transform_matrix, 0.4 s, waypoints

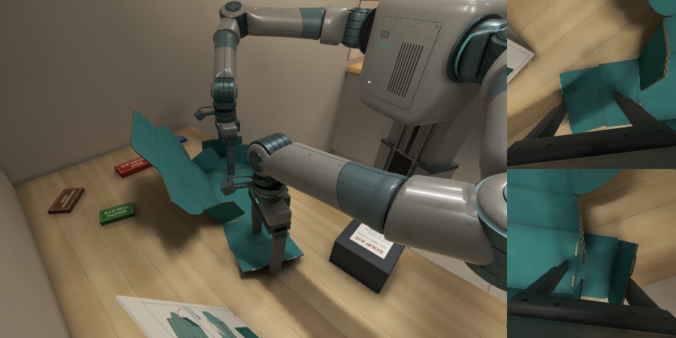R 554 -193 896, 1 -3 -100, -1 -100 3, 111. L 559 199 896, 0 2 -100, 0 -100 -2, 111. Base. Camera 727 563 1405, -28 -77 -57, -94 33 2
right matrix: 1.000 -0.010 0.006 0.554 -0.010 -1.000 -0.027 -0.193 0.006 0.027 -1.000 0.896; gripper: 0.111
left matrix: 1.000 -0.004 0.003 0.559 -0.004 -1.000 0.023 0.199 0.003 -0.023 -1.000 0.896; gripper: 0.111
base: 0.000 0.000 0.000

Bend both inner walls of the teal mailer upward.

right matrix: 1.000 -0.012 0.002 0.554 -0.012 -0.999 -0.043 -0.191 0.003 0.043 -0.999 0.886; gripper: 0.110
left matrix: 1.000 -0.003 0.002 0.560 -0.004 -0.953 0.304 0.189 0.001 -0.304 -0.953 0.904; gripper: 0.103
